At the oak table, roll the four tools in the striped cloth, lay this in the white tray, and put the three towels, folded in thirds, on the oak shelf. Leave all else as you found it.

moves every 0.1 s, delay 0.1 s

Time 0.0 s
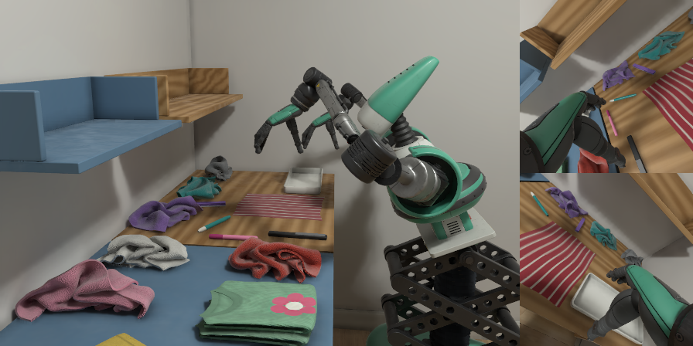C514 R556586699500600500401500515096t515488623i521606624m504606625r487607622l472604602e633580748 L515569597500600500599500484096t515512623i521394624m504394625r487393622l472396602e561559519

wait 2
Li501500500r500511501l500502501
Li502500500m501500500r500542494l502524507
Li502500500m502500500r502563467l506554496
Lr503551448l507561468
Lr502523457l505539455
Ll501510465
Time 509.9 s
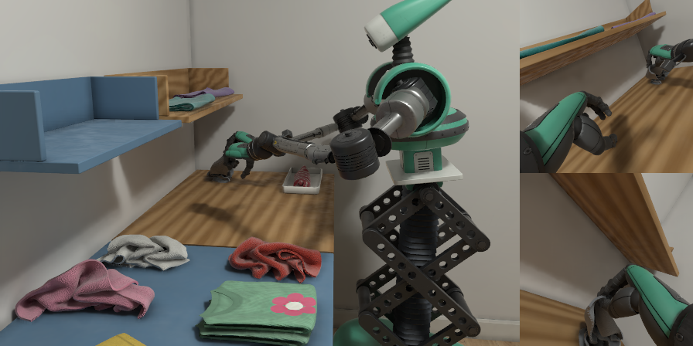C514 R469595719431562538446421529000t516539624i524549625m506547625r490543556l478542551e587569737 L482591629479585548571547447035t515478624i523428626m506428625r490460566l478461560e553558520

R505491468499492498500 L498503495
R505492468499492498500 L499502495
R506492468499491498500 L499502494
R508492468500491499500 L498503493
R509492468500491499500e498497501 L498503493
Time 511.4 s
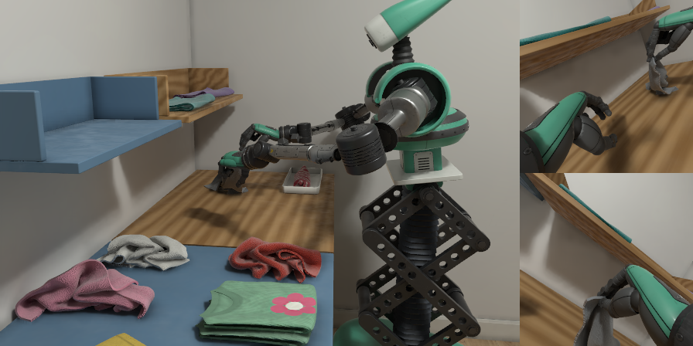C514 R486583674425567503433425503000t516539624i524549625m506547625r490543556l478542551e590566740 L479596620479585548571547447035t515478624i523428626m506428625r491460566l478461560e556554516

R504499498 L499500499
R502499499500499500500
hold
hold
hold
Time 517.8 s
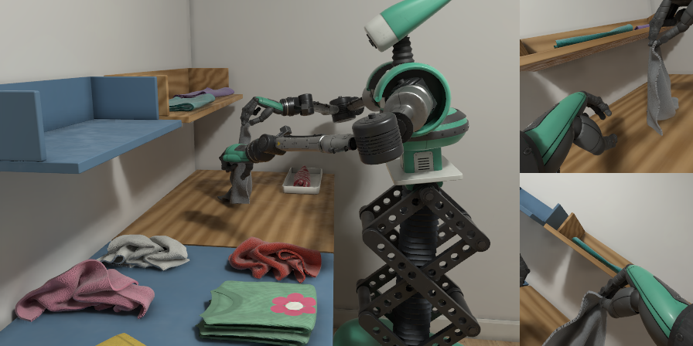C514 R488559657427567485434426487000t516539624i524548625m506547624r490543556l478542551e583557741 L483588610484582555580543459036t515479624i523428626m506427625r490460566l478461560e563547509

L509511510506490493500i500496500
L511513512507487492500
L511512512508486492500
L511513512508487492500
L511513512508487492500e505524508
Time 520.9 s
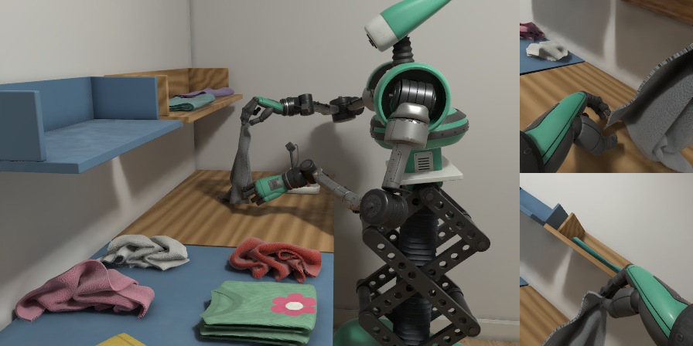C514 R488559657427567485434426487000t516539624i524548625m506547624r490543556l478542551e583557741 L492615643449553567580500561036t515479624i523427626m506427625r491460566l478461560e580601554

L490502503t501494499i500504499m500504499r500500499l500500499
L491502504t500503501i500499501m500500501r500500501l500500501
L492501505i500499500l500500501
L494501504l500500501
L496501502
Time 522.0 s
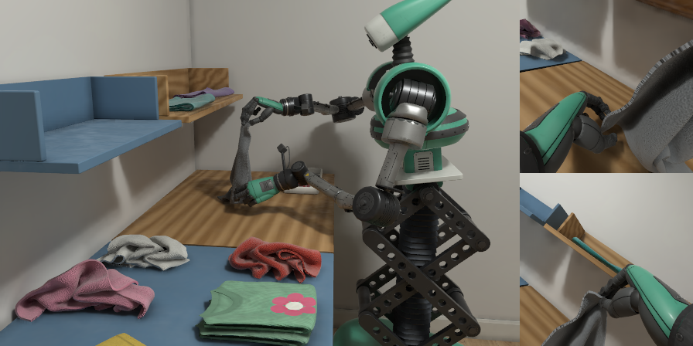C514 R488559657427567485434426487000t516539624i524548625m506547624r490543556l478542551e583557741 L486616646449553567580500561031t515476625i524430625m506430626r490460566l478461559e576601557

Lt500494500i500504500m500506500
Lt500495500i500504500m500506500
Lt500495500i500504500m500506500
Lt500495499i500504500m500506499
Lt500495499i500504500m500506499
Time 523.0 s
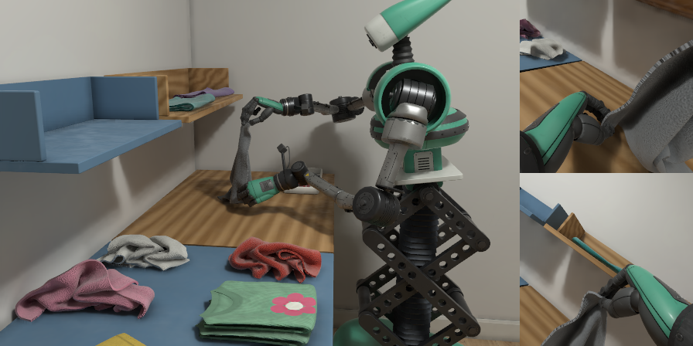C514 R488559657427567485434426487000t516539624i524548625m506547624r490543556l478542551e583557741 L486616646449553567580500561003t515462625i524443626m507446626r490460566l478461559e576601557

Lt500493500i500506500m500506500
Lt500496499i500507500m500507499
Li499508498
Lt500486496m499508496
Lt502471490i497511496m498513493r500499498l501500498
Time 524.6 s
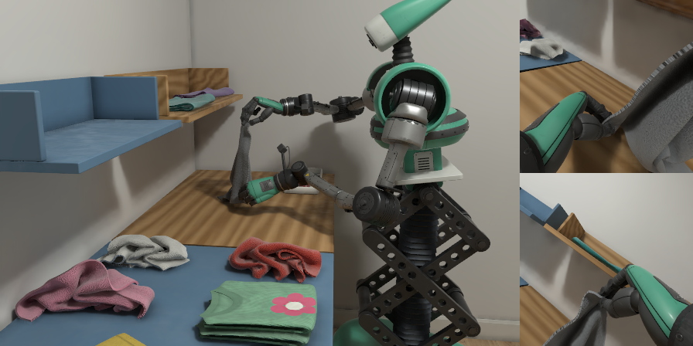C514 R488559657427567485434426487000t516539624i524548625m506547624r490543556l478542551e583557741 L486616646449553567580500561000t515462626i525447626m507449628r490460558l479460552e576601557

R500499502499498500500 L497490488496507502500r500499499l500499499
R499499503498498500500 L495485483493510503500r500498499
R499500504498497499500 L494481480492512503500l500499499
R499500505498497499500 L494480478491513504500e485479464
R499499505497497500500 L494479478491513505500r500499499e485475463
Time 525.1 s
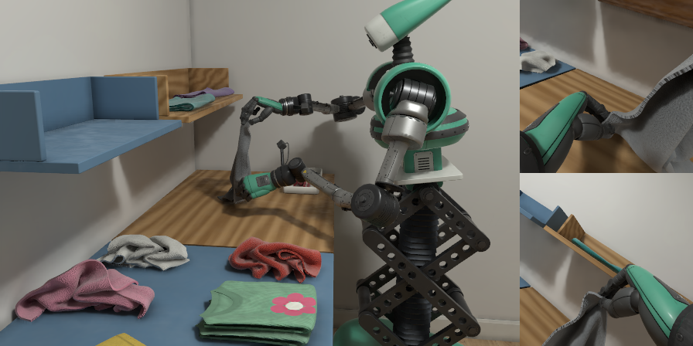C514 R487559658428567482434426487000t516539624i524548625m506547624r490543556l478542551e584556742 L484611639456558569587508549000t515462626i525447626m507449628r490458556l478459551e572596546

R499499504497497500500 L495479479490512505500
R499498505498498500500 L495478482489511505500
R500498506498498500500 L496478485489510507500
R499498505498498499500 L496478487488509508500
R499498505498498499500 L496478488488508509500
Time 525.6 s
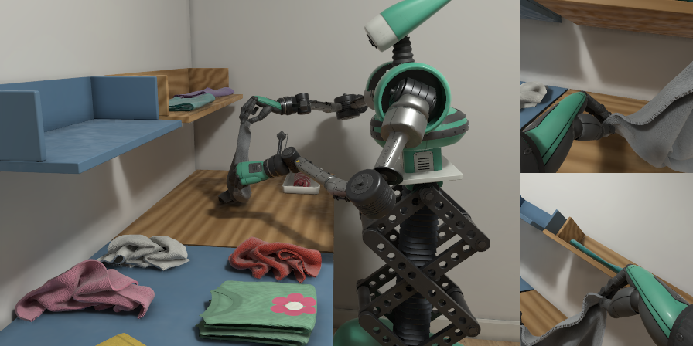C514 R487558661429566476435425487000t516539624i524548625m506547624r490543556l478542551e588555744 L482600629464566565593525527000t516462626i525447626m507449628r490457555l478458550e566584531

R499497505498499500500 L496478488488508509500
R499497506497499500500 L496478488488508509500
R499497506497498500500 L496477488488508509500
R499497505498498500500 L496477488488507509500
R499496505498498499500 L497477489489507509500e495477486
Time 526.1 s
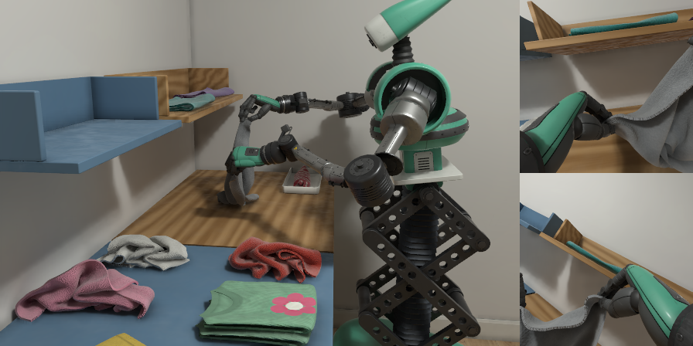C514 R486557664430566471434425489000t516539624i524548625m506547624r490543556l478542551e590553746 L480589622461574555590543506000t516462626i525447626m507449628r490457555l478458550e562573522

R499494505498498499500 L497475490489507509500
R498491505497498500500 L496471491490505510500
R498488505497498500500 L497466493491504511500
R498486504497498500500 L497463494492503511500
R498484504496497500500 L497461495492502511500
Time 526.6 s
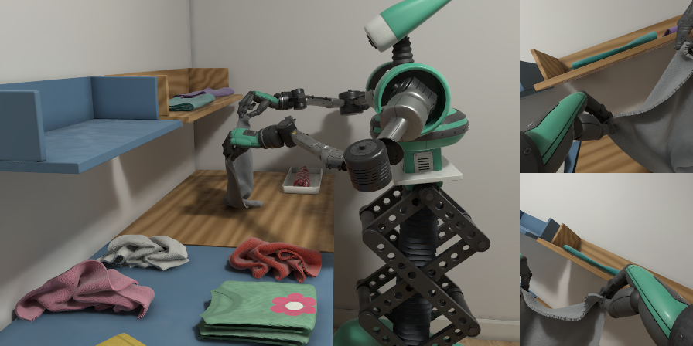C514 R485554666432565466434426489000t516539624i524548625m506547624r490543556l478542551e592551747 L478577617454576546582557489000t517462626i525447626m507449627r490457555l478458550e560563517

R497483504496497499500 L497461495492502511500
R497482504497497499500 L497462495492501511500e495483496
R498481504497498500500 L497462496493501510500
R499479503497498500500 L498461497495501508500
R500476502498498500500 L499460497497501505500
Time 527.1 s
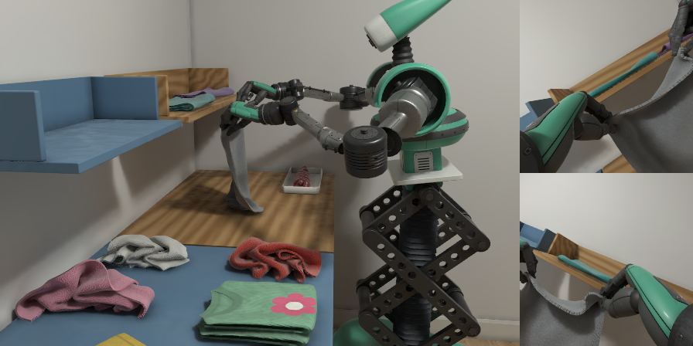C514 R484545668434563459434426491000t516539624i524548625m506547624r490543556l478542551e592546748 L476555614439571536567570476000t517462626i525447627m507449627r490457555l478458550e558555515

R500473501498498500500e499483502 L499460498498500503500
R500471500498498500500 L500460499499499503500
R500469500499498500500 L500460500499499502500
R501470500499498499500 L500461500499500502500
R501471500 L500461500499500502500
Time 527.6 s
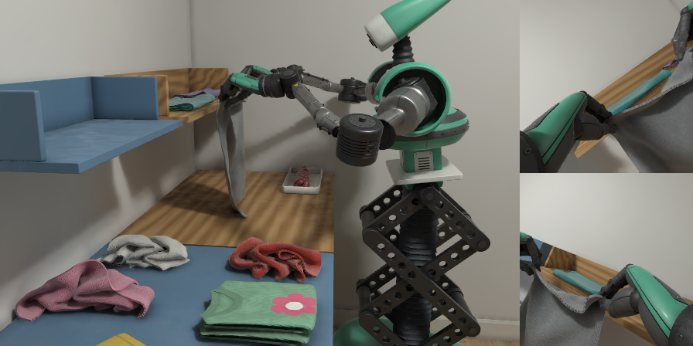C514 R484531668436562454434425491000t516539624i524548625m506546624r490543556l478542551e591539749 L475534613434568532563573473000t517462626i525447627m507449627r490457555l478458550e554548516

R501473500498498500500 L500463500
R501475500 L500467500499499501500
R500482500 L500476500
R500489500 L500486500500500501500e497492501
L500494499
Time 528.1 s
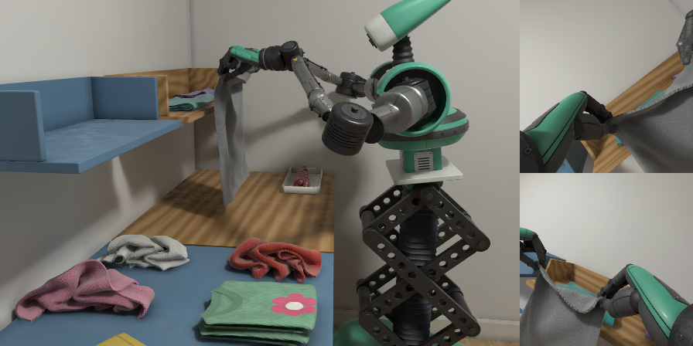C514 R484517668437561452434426491000t516539624i524548625m506546624r490543556l478542551e589533748 L475516613433567531561574472000t517462626i525447627m507449627r490457555l478458550e548543520

hold
hold
hold
hold
R500499500
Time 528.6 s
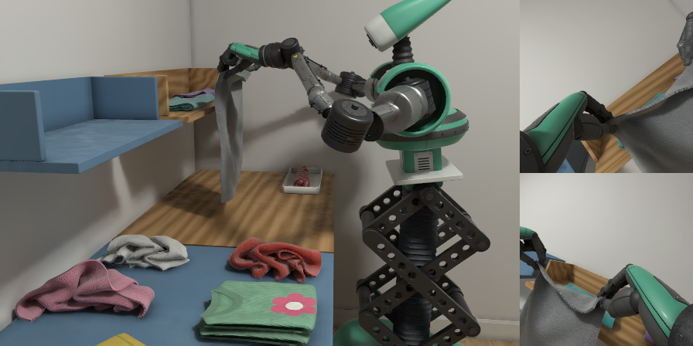C514 R484516668437561452434426492000t516539624i524548625m506546624r490543556l478542551e589533748 L475515613433567531561574472000t517462626i525447627m507449627r490457555l478458550e548542519

hold
hold
hold
hold
hold
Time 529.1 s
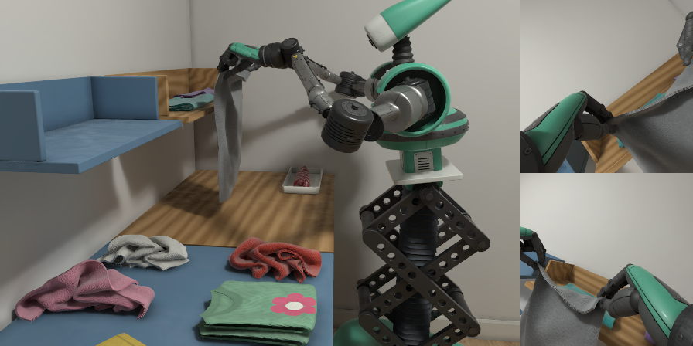C514 R484516668437561452434426491000t516539624i524548625m506546624r490543556l478542551e589533748 L475515613433567531561574472000t517462626i525447627m507449627r490457555l478458550e548542519

hold
hold
hold
hold
hold
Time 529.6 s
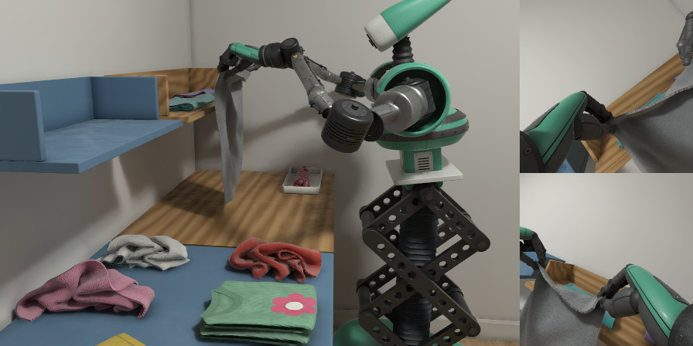C514 R484516668437561452434426492000t516539624i524548625m506546624r490543556l478542551e589533748 L475515613433567531561574472000t517462626i525447627m507449627r490457555l478458550e548542519

hold
hold
hold
hold
hold
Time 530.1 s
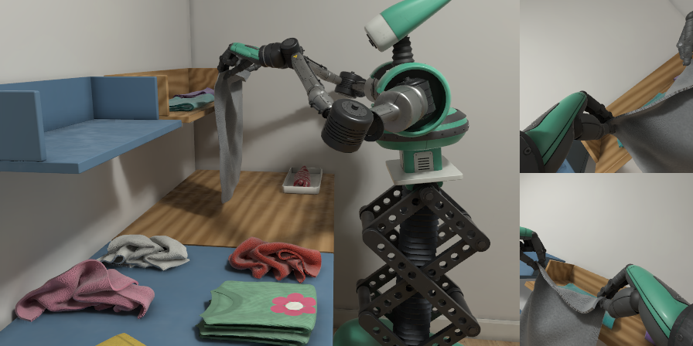C514 R484516668437561452434426492000t516539624i524548625m506546624r490543556l478542551e589533748 L475515613433567531561574472000t517462626i525447627m507449627r490457555l478458550e548542519

hold
hold
hold
hold
hold
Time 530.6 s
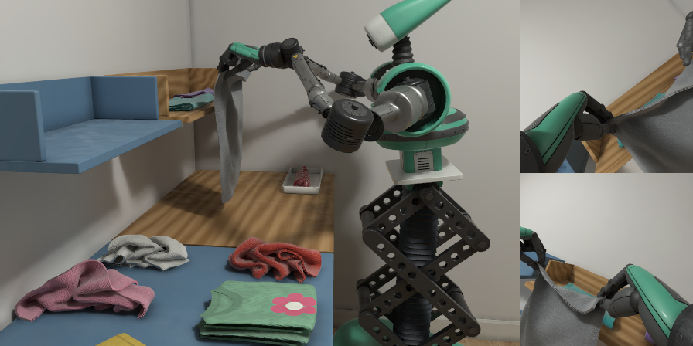C514 R484516668437561452434426492000t516539624i524548625m506546624r490543556l478542551e589533748 L475515613433567531561574472000t517462626i525447627m507449627r490457555l478458550e548542519

hold
hold
hold
hold
hold
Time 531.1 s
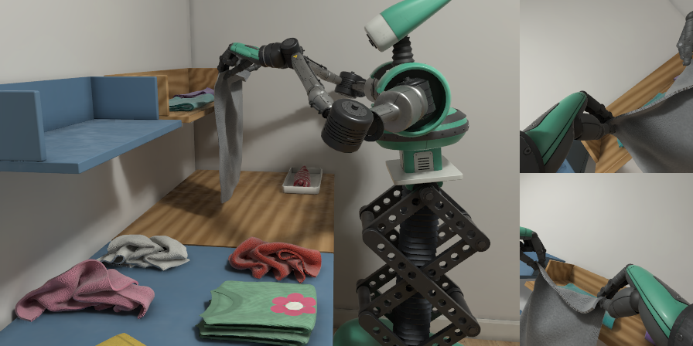C514 R484516668437561452434426492000t516539624i524548625m506546624r490543556l478542551e589533748 L475515613433567531561574472000t517462626i525447627m507449627r490457555l478458550e548542519

hold
hold
hold
hold
hold
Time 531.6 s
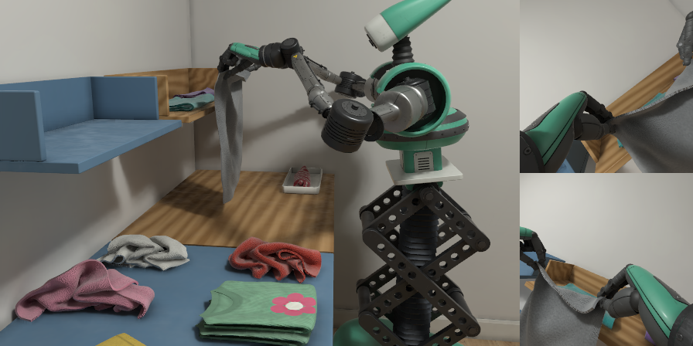C514 R484516668437561452434426492000t516539624i524548625m506546624r490543556l478542551e589533748 L475515613433567531561574472000t517462626i525447627m507449627r490457555l478458550e548542519

hold
hold
hold
hold
hold
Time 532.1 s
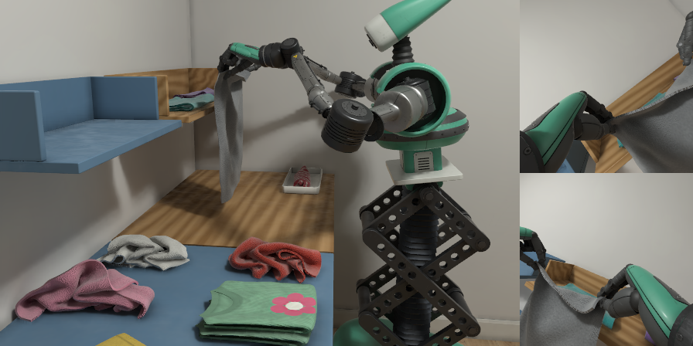C514 R484516668437561452434426492000t516539624i524548625m506546624r490543556l478542551e589533748 L475515613433567531561574472000t517462626i525447627m507449627r490457555l478458550e548542519

hold
hold
hold
hold
hold
